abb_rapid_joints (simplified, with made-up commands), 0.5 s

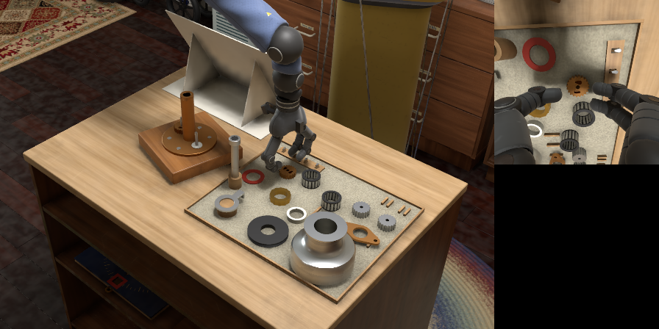R joints 88 40 -115 108 -63 -10 10, 679 -201 48, 2 3 -100, -83 56 0, 46, tips 0 -35 159, 15 34 160, -15 34 160. Torso joints 836. Base. Camera 2101 -8 1175, -77 -16 -62, -21 98 0
MoveAbsJ [87.7,39.9,-115.0,107.9,-62.9,-10.0,9.7], v10, fine, tool0;
g_MoveTo 46.0;
Set_thumb [0.0,-34.9,158.5];
Set_index [15.2,33.7,159.8];
Set_middle [-15.2,33.6,160.0];
Set_torso [836.2];
Set_base [0.0,0.0,0.0];

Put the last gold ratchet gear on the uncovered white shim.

MoveAbsJ [87.3,39.7,-115.0,107.8,-62.4,-10.5,9.6], v10, fine, tool0;
g_MoveTo 46.3;
Set_thumb [0.0,-34.2,158.6];
Set_index [15.2,33.9,159.8];
Set_middle [-15.2,33.7,160.0];
